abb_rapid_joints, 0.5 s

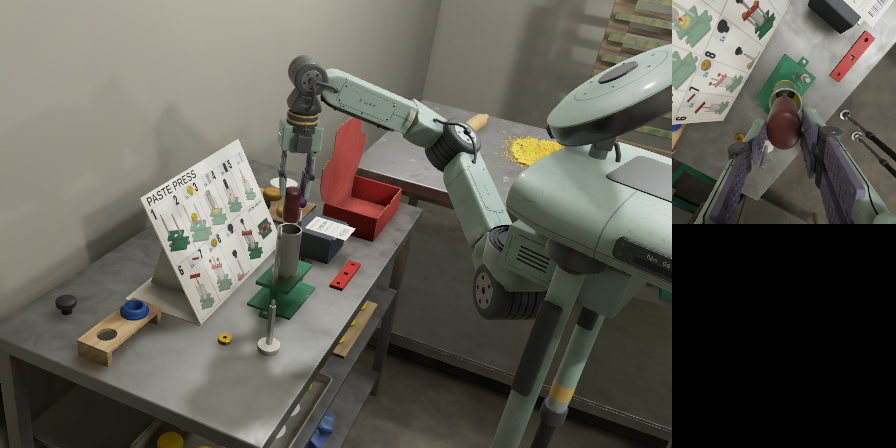R joints 38 114 -71 87 -66 108 93, 713 96 1069, 1 0 -100, -58 -82 -1, 35. Torso joints 608. Base. Camera -130 1034 1654, 54 -70 -46, -74 -66 13
MoveAbsJ [37.5,114.3,-70.9,86.8,-66.0,108.4,92.6], vmax, fine, tool0;
g_MoveTo 35.3;
Set_torso [608.1];
Set_base [0.0,0.0,0.0];

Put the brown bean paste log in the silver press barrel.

MoveAbsJ [38.1,113.5,-71.5,88.6,-66.7,107.3,92.8], vmax, fine, tool0;
g_MoveTo 34.3;
Set_base [0.1,-0.1,0.0];
